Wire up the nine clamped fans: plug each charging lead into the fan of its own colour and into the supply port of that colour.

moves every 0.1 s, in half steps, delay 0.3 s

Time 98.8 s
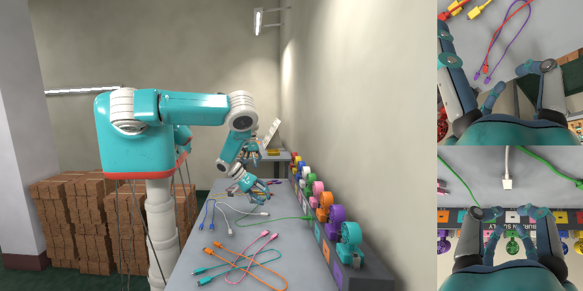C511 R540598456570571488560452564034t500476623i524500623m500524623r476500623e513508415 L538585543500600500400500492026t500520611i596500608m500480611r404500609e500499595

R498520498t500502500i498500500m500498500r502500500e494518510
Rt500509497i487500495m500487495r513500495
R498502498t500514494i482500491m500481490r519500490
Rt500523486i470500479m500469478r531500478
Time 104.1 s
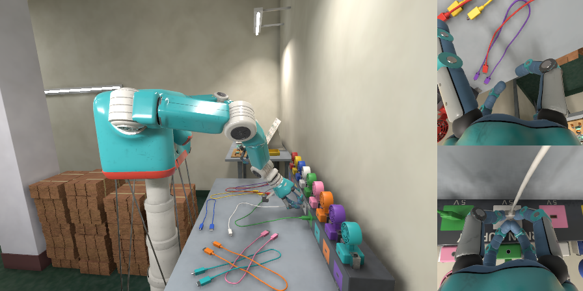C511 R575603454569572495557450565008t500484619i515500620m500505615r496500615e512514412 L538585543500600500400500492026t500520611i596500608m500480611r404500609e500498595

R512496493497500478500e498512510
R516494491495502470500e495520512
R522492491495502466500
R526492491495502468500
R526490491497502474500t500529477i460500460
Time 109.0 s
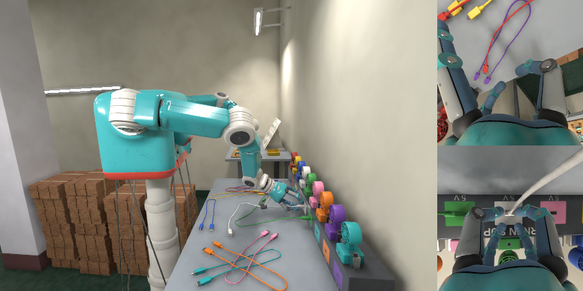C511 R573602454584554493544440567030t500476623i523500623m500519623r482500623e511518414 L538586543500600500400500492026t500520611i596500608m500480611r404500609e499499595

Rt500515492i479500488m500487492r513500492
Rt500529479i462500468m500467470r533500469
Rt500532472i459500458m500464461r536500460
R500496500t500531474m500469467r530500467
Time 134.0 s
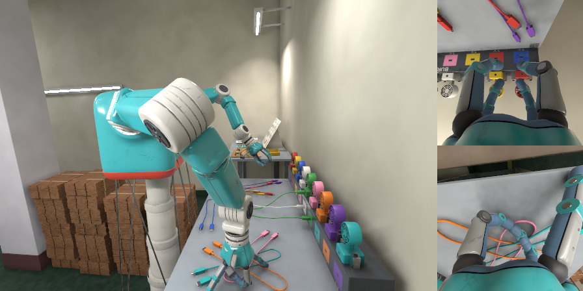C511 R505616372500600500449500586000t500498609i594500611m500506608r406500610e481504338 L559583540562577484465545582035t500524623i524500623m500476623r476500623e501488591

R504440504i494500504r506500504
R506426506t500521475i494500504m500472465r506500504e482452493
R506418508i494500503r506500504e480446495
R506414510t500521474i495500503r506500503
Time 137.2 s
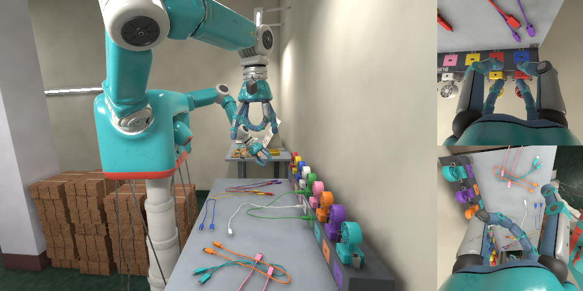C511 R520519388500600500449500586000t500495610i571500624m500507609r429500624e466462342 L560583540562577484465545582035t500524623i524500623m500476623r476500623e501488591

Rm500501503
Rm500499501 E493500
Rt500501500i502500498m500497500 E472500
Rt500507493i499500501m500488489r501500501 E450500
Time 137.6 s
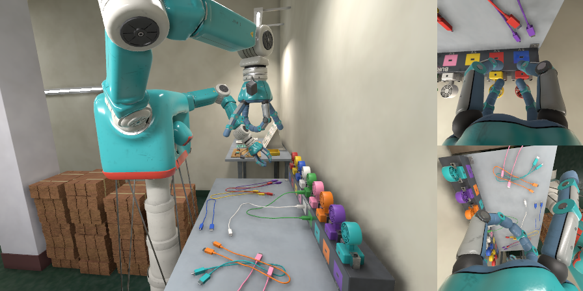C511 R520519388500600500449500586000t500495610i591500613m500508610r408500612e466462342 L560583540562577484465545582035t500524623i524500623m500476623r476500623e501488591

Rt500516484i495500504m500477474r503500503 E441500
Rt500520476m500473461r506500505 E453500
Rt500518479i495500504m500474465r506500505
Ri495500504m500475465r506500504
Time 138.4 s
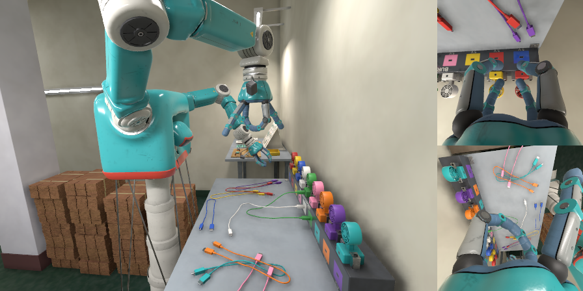C511 R520519388500600500449500586000t500497608i590500614m500505609r410500614e466462342 L560583540562577484465545582035t500524623i524500623m500476623r476500623e501488591

Rt500514480i495500503m500478467r503500502
R494520494t500510485i499500500m500482475r499500499
R488550483500498500500t500498496i507500495m500496492r495500496
R485576471500496500500t500486503i514500490m500512503r488500491
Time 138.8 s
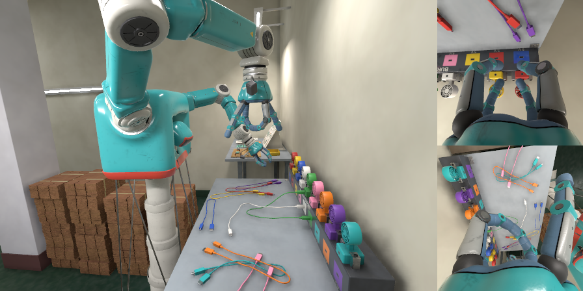C511 R520519388500600500449500586000t500497607i584500618m500505608r416500618e466462342 L560583540562577484465545582035t500524623i524500623m500476623r476500623e501488591

R482590468500496500500t500484506m500516506r488500491e485528478
R479596467500496500500t500487506i509500493r491500493e485528479
R479598467500494500500t500495503m500508504e490530482
R479600465500494500500t500501501m500501501
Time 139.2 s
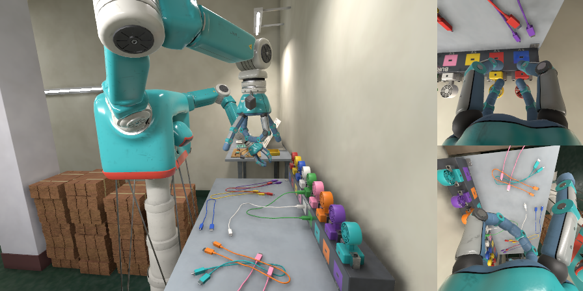C511 R518532384500600500447500585005t500490606i590500613m500508606r410500614e464468338 L560583540562577484465545582035t500524623i524500623m500476623r476500623e501488591

R479600465499494498500m500498500
R479600467499494498500t500503500
R479598467502494499500m500498500
R481600466t500502500m500498500e513532496
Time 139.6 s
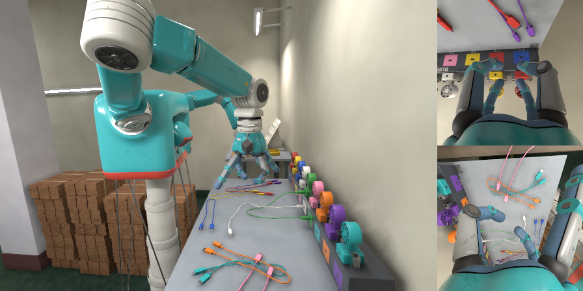C511 R514554377499600500444500583024t500482611i596500609m500518612r404500609e462475334 L560583540562577484465545582035t500524623i524500623m500476623r476500623e501488591

R481600464500496500500t500502500m500498500
R481596466499494498500
R480592470m500498500
R484580474500498500500t500501500
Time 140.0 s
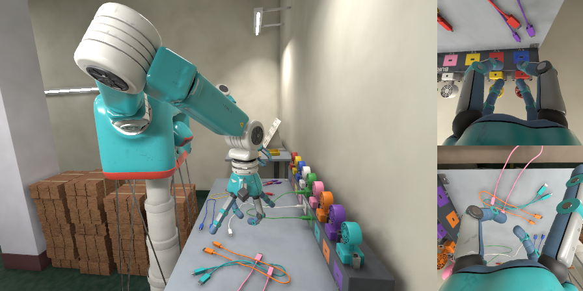C511 R510574370500600500441499581019t500484611i596500608m500516611r404500609e464480333 L559583540562577484465545582035t500524623i524500623m500476623r476500623e501488591

R487562479500498500500
R491536486t500501500m500499500
R494512495
hold
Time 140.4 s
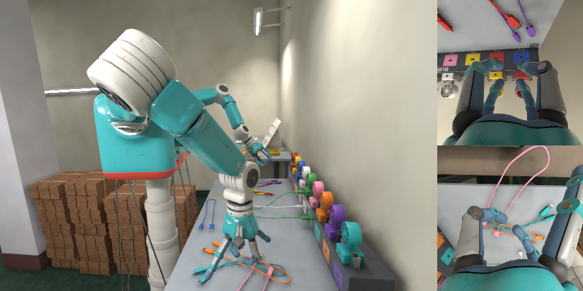C511 R506596363499600500438499579015t500486611i596500608m500514611r404500609e468490332 L559583540562577484465545582035t500524623i524500623m500476623r476500623e501488591

hold
hold
hold
R500496500
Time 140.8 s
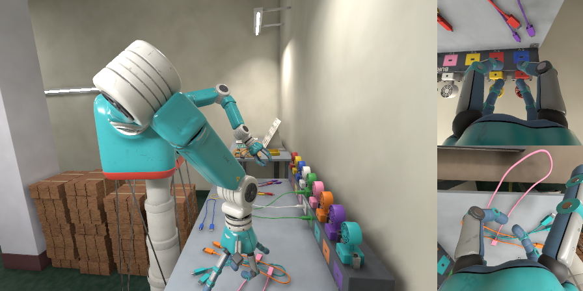C511 R505599362500600500438500579014t500486611i596500608m500513611r404500609e469491332 L559583540562577484465545582035t500524623i524500623m500476623r476500623e501488591

hold
R500496500
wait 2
R487526500500502500500
R479556498500504500500e523528507
R476564497500506500500
R479554498
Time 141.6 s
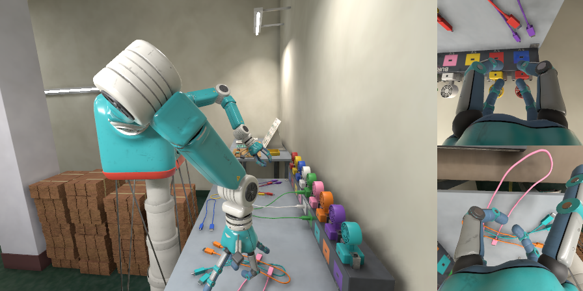C511 R506599362500600500438500579014t500486611i596500608m500513611r404500609e469491332 L560583540562577484465545582035t500524623i524500623m500476623r476500623e501488591

R485540500500502500500
R494526500
R498516501
R500510500
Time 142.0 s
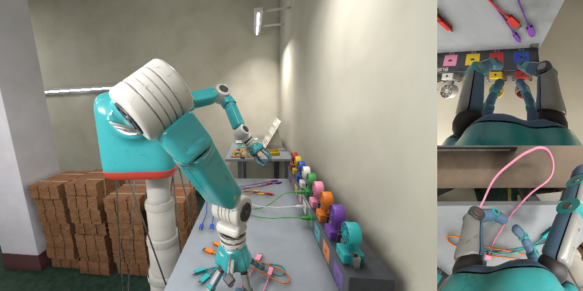C511 R501612361500600500441500581014t500486611i596500608m500513611r404500609e473498334 L560583540562577484465545582035t500524623i524500623m500476623r476500623e501488591

hold
hold
hold
Rt500503501m500496501
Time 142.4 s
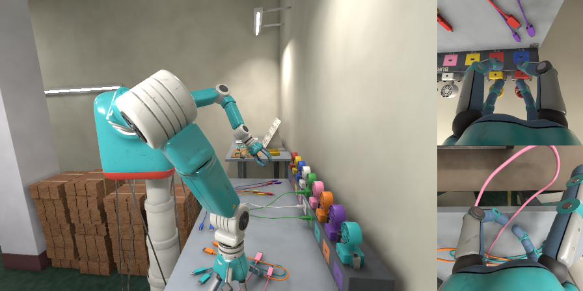C511 R500616361500600500441500581013t500487610i596500608m500513610r403500608e474501334 L559583540562577484465545582035t500524623i524500623m500476623r476500623e501488591

hold
Rt500503501
Rt500503501m500496501
Rt500503501
Rt500503501m500497501
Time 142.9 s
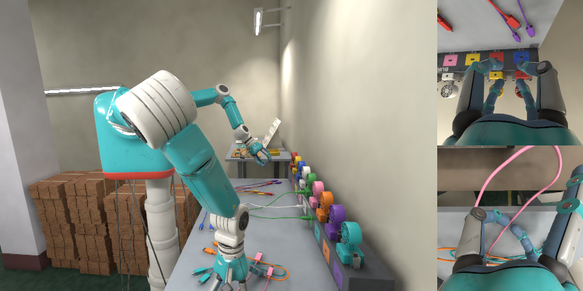C511 R501616361500600500441500581005t500491610i596500608m500509610r403500608e474501334 L559583540562577484465545582035t500524623i524500623m500476623r476500623e501488591

Rt500503501m500497501
Rt500503501m500496501
R497506499t500504501
Rt500508494i498500502m500487490r502500501
Rt500516484i495500504m500476475r504500503
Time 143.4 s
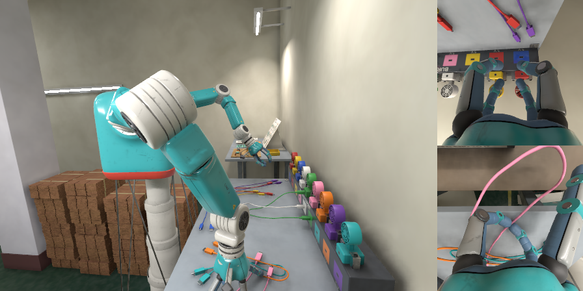C511 R501616361500600500441500581000t500494610i596500608m500507611r403500608e474501334 L559583540562577484465545582035t500524623i524500623m500476623r476500623e501488591

Rt500522475m500470460r505500504
R497502499t500521477i495500504m500470462
R497490499t500518480i495500504m500473466
R497482499t500518481i495500504
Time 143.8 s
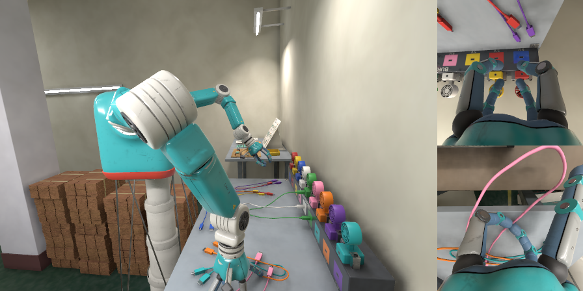C511 R501616361500600500441500581000t500496609i594500611m500505609r404500609e474501334 L559583540562577484465545582035t500524623i524500623m500476623r476500623e501488591

R497476499i494500504r505500504
R501464504i494500504r505500504
R507450508t500519480i495500503r505500504
R510440514i495500503m500472465r506500504
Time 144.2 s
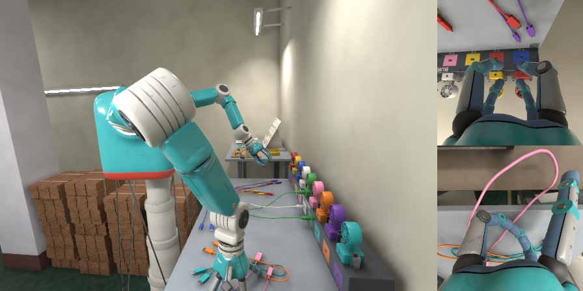C511 R500614361500600500441500581000t500497608i588500615m500504609r408500612e473500334 L560583540562577484465545582035t500524623i524500623m500476623r476500623e501488591

R511436515r506500504
R512432517t500519479i496500502r506500504
R512430517r506500503
R512432517r505500503
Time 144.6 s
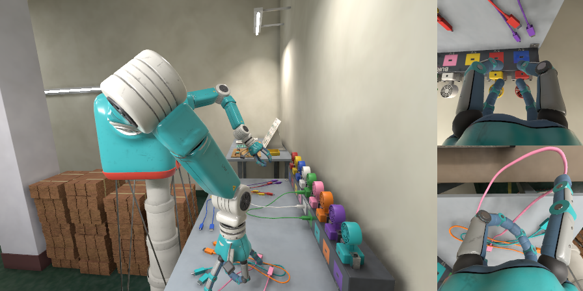C511 R503602364500600500441500581000t500497609i582500619m500505609r414500617e469492333 L560583540562577484465545582035t500524623i524500623m500476623r476500623e501488591

R512432517i497500501
R513432515r504500502e485468500
R513430515i497500501r502500501e489468504
R512430513
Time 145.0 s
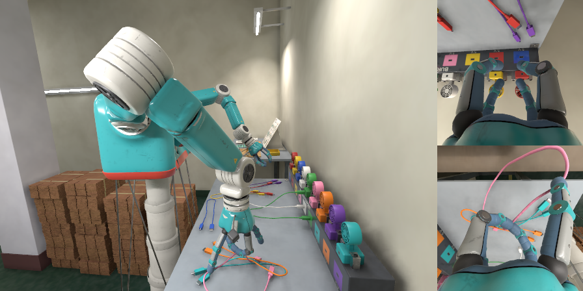C511 R505589367500600500441500581000t500497609i579500621m500505609r420500620e466487332 L560583540562577484465545582035t500524623i524500623m500476623r476500623e501488591

R512430511r502500500
R513430509
R513430509r502500501
R513430509
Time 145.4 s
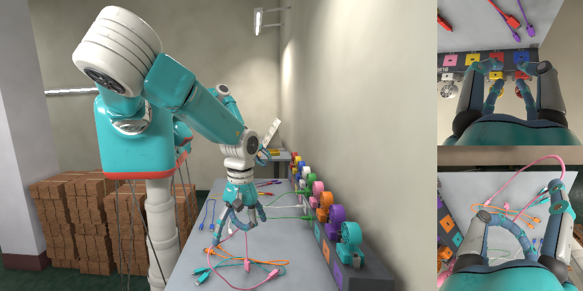C511 R508572370500600500441500581000t500497609i576500622m500505609r423500621e462480332 L560583540562577484465545582035t500524623i524500623m500476623r476500623e501488591

R513430507m500472464
R513430507
R513430507
R513430509
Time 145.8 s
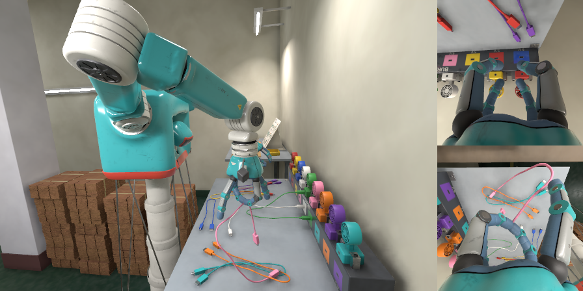C511 R512557372500600500441499581000t500497609i576500622m500505609r424500622e459476332 L560583540562577484465545582035t500524623i524500623m500476623r476500623e501488591

R511430509e499476509
R510430512498500501500
R509430514
R509432516
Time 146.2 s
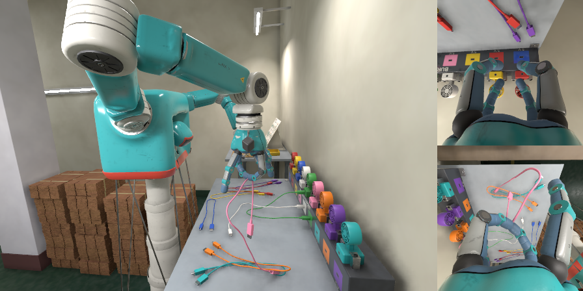C511 R514543374500600501441499581000t500497609i576500622m500505609r425500622e457472334 L560583540562577484465545582035t500524623i524500623m500476623r476500623e501488591

R510432518
R508432520
R506432521
R506432521
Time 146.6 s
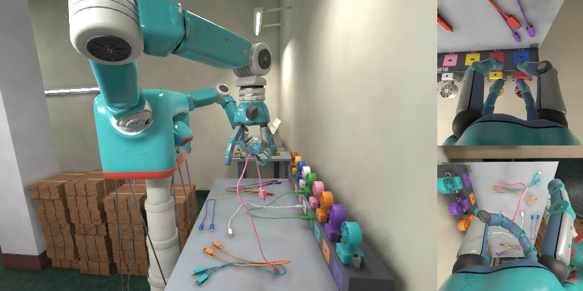C511 R516530377500600500441500581000t500497609i576500622m500505609r425500622e458469335 L560583540562577484465545582035t500524623i524500623m500476623r476500623e501488591

R507432523e510472520
R506436521
R506440519
R502456514
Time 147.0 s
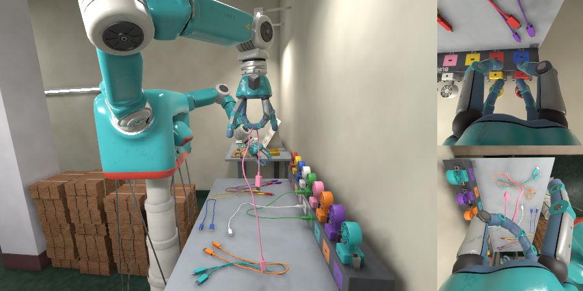C511 R519514382500600500441500581000t500497609i576500622m500505609r425500622e461463339 L560583540562577484465545582035t500524623i524500623m500476623r476500623e501488591

R500480506
hold
hold
hold
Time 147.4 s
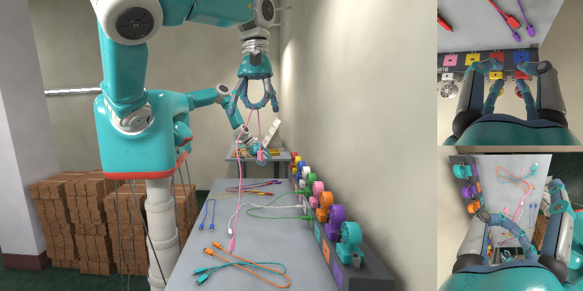C511 R520505385500600500441500581000t500497609i576500622m500505609r425500622e463460342 L560583540562577484465545582035t500524623i524500623m500476623r476500623e501488591

hold
hold
hold
hold
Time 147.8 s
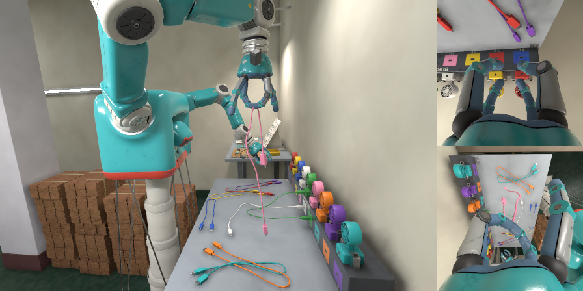C511 R520505385499600500441500581000t500497609i576500622m500505609r425500622e463459342 L560583540562577484465545582035t500524623i524500623m500476623r476500623e501488591

hold
hold
hold
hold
